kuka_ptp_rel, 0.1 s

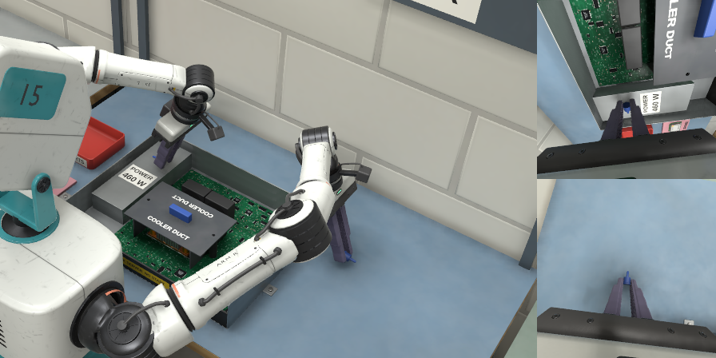R joints 112 25 -126 64 -78 88 -60, 587 -320 12, 0 -36 -93, -100 -2 1, 16. L joints 121 0 -128 63 -58 91 -41, 536 117 59, -1 36 -93, -100 -3 0, 16. Torso joints 217. Base. Camera -529 -819 1265, 64 40 -66, 58 -81 7

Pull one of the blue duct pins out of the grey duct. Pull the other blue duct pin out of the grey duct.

R: PTP_REL {A1 -0.25, A2 0.06, A3 -0.04, A4 0.21, A5 -0.12, A6 -0.28, A7 0.24}
R: GRIP(0.3)
L: PTP_REL {A1 -0.36, A2 -0.21, A3 -0.06, A4 -0.25, A5 -0.11, A6 -0.15, A7 0.04}
L: GRIP(0.0)
